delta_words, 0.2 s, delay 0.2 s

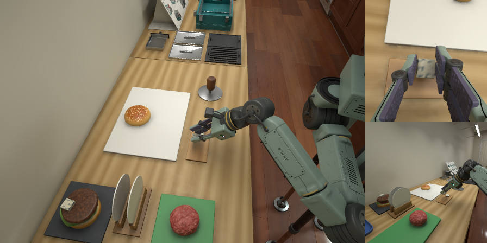R 44 653 517, -66 72 23, 16 -17 97, 27. Base. Camera 729, -1 75 66, 100 1 0

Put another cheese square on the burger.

R left 12 up 3 near 3 ccw 2 tipleft 1 close 1
